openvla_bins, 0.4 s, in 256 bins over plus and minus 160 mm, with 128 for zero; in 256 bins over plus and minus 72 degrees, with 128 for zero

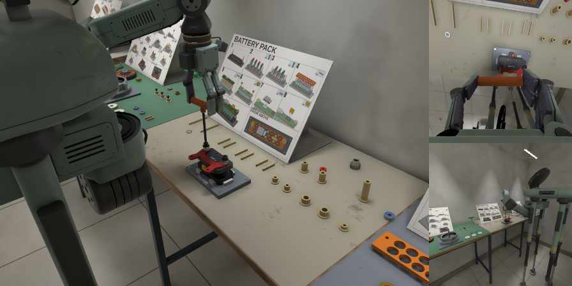R -30 -101 873, 5 85 52, 67 35 -65, 83. Base. Camera 572, -5 -85 -52

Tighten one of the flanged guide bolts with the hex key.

128 128 128 132 191 166 152 128 128 128
